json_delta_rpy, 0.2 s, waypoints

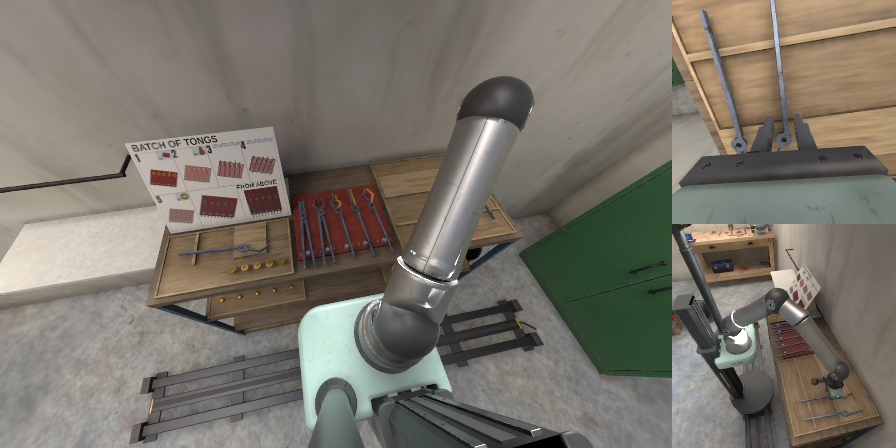R 471 -417 65, 0 0 -100, 6 100 0, 28. Base. Camera 0 137 685, 52 -10 -85, -19 -98 0

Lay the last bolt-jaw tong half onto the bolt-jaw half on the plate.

{"arm": {"position": {"x": 0.1, "y": 0.9, "z": -14.7}, "rotation": {"roll": -0.2, "pitch": -0.2, "yaw": 0.1}, "grip": 0.25}, "base": {"forward": 0.0, "left": -0.6, "turn_left": 0.0}}
